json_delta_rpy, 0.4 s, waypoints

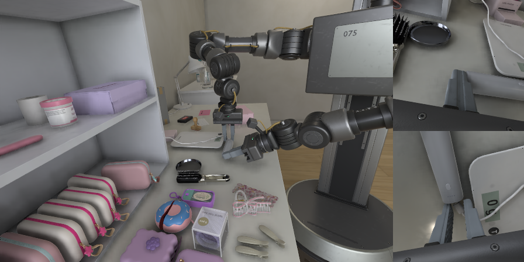R 381 -384 29, -6 -3 -100, 43 -90 0, 18. L 497 -319 24, 34 -84 -42, -93 -37 0, 0. Camera 995 17 368, -67 -64 -38, -65 75 -10

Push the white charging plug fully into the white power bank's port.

{"right": {"position": {"x": -16.3, "y": -7.6, "z": -3.8}, "rotation": {"roll": 1.6, "pitch": -3.0, "yaw": 0.4}}, "left": {"position": {"x": -0.1, "y": 0.0, "z": 0.1}}}
